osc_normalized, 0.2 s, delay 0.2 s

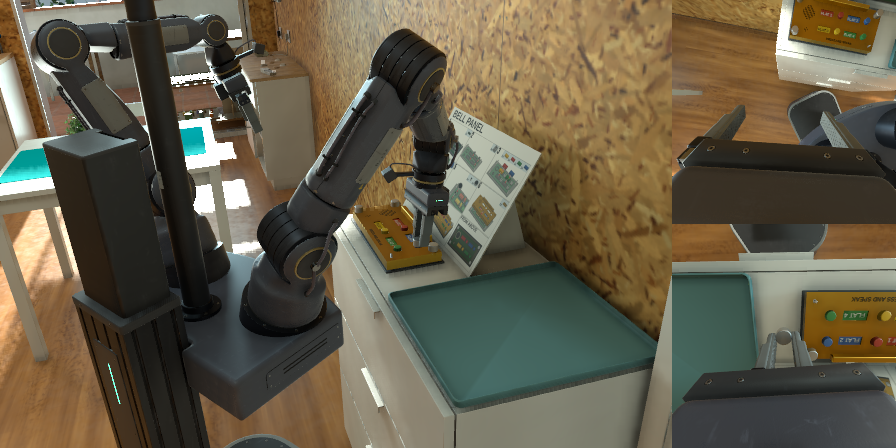R 395 -227 911, -12 7 -99, 50 86 0, 21. L 336 212 1123, 27 -15 -95, -50 -86 0, 110. Base. Camera -556 -875 1493, 66 62 -43, 66 -75 -7

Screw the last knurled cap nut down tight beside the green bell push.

[-0.007, 0.147, -0.012, -0.007, -0.001, 0.287, 1.00, 0.001, 0.002, -0.001, 0.000, 0.000, 0.000, -1.00, 0.000, 0.000, 0.000]
